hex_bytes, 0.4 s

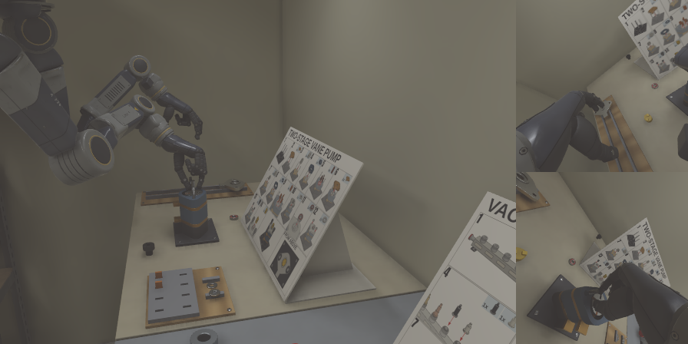R -176 328 1054, 14 94 -32, 97 -7 22, 4, tips 15 33 125, 16 60 126, 7 44 73, -10 41 65, -22 39 58. L -242 240 1281, 1 100 -1, -97 1 -22, 81, tips 15 1 124, 24 -95 125, 6 -95 125, -10 -41 66, -21 -39 60. Base. Camera 1308, -1 27 96, 100 2 0

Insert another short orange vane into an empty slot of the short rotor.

7258206107FA7FE7E4F4F80080080080080080080080080080080080C800800800800800800800800800288800800800800800800800800800800800800800800800800800800
